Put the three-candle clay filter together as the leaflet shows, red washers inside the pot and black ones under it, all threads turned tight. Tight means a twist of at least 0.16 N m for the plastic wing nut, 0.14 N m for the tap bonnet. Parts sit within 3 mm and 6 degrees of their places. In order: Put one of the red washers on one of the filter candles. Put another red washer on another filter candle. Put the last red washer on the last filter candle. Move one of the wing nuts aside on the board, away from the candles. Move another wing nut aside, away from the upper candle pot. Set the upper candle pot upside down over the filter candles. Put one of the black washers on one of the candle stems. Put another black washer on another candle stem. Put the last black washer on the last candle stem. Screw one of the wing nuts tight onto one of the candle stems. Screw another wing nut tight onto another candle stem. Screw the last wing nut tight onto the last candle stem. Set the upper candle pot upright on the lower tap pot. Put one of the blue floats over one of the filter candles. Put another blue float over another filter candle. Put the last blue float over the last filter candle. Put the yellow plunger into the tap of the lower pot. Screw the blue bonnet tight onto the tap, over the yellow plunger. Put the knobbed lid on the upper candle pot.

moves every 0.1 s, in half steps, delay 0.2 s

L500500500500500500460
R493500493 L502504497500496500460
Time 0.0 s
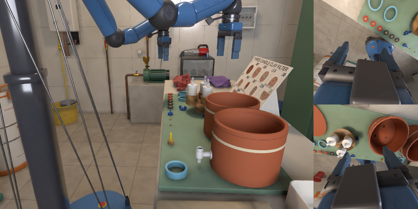C520 R574528475500600500527500404094e505489439 L511544577500600500527500404094e449510534

R483502479501500498500 L504512491500490500460
R467506459503502492500 L508528481500482500500
R451506439507504483500 L513542473500474500500
R441508426507504478500 L515550467500468500461
R435508417506502480500 L516554465501464498500
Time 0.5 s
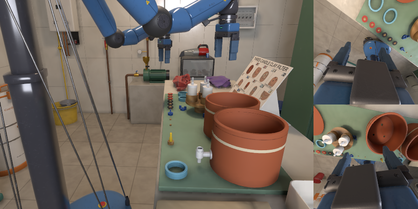C520 R569529469505600502526500403094e500495435 L513549574500600500537500407076e448510533

R433510416504504483500 L517556466501462498500
R433510416502504487500 L519558464500462500500
R433510416499504490500 L517558466500462500500
R432512417498504492500 L517556466501462498500
R431512416499504494500 L515548469499468497500
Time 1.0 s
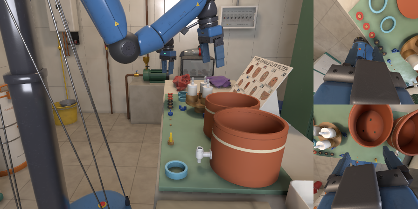C520 R551532446522597506523501403094e476513419 L518564565499600500567501426044e448512528

R430510413497504498500 L513538477498476499500
R430510413496504499500 L507522486500484500500
R429512415496504502500 L502510494
R429512418498504503500
R432510422499504504500 L500500500
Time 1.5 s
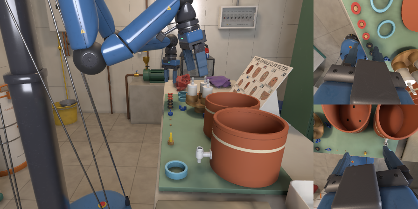C520 R532535423526597504520499402094e452519409 L521575558500600500583500444044e449512526

R445508435499504504500
R463506454498502503500
R480504475
R494502491
hold
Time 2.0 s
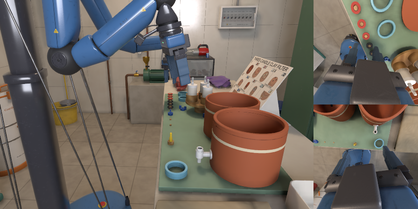C520 R517537406523597503517499401094e435519407 L521575558500600500583500444044e448512526

hold
hold
R498506499 L500504500
R498520499e500518500 L500518500e500518500
R500536500e503536499 L500536500e500536500
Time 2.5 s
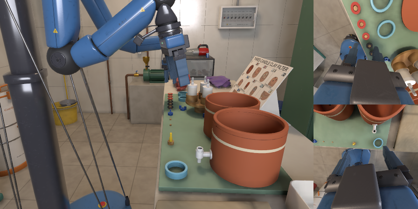C520 R517537405523597502517498401094e434519407 L521575558500600500583500444044e448512526

R500546500e500544500 L500546500e498544499
R500548500e497542501 L500548500e500542500
R500546500e500542500 L500546500e500542500
R500534500e506542499 L500534500e498542499
R500518500e510532499 L500518500e498532499
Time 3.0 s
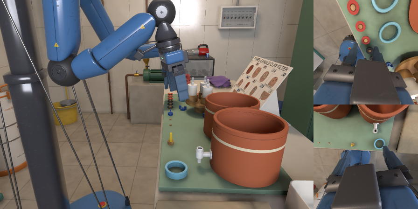C520 R517548405522597502517498401094e433528408 L521587558500600500583500444044e449521526

hold
hold
hold
hold
hold
